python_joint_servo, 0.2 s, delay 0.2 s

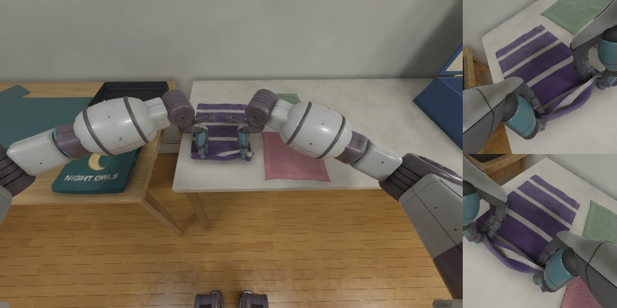R joints 75 36 -65 108 54 -89 60, 618 -49 33, -45 6 -89, 89 8 -44, 8, tips 22 45 153, 30 72 153, 6 74 154. L joints 82 46 -75 111 60 -80 61, 616 121 35, -44 -6 -90, -90 6 44, 7, tips 23 -47 152, 29 -74 154, 6 -73 153. Torso joints 473. Base. Head 0 54. Camera 193 0 624, 58 0 -81, 0 -100 0
right.servo_j([1.303, 0.632, -1.137, 1.887, 0.938, -1.553, 1.054])
right.gripper.move(0.008)
right.move_thumb(0.022, 0.045, 0.153)
right.move_index(0.030, 0.072, 0.153)
right.move_middle(0.006, 0.074, 0.154)
left.servo_j([1.431, 0.809, -1.301, 1.929, 1.045, -1.402, 1.060])
left.gripper.move(0.007)
left.move_thumb(0.023, -0.047, 0.152)
left.move_index(0.029, -0.074, 0.154)
left.move_middle(0.006, -0.073, 0.153)
torso.move(0.473)
base.move(0.000, 0.000, 0.000)
head.move(0.001, 0.950)

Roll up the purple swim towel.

right.servo_j([1.349, 0.546, -1.105, 1.664, 1.185, -1.692, 0.953])
right.gripper.move(0.000)
right.move_thumb(0.023, 0.056, 0.150)
right.move_index(0.029, 0.065, 0.152)
right.move_middle(0.006, 0.071, 0.153)
left.servo_j([1.470, 0.714, -1.279, 1.707, 1.314, -1.550, 0.928])
left.gripper.move(0.000)
left.move_thumb(0.022, -0.053, 0.150)
left.move_index(0.029, -0.068, 0.153)
left.move_middle(0.006, -0.071, 0.153)
head.move(0.001, 0.952)
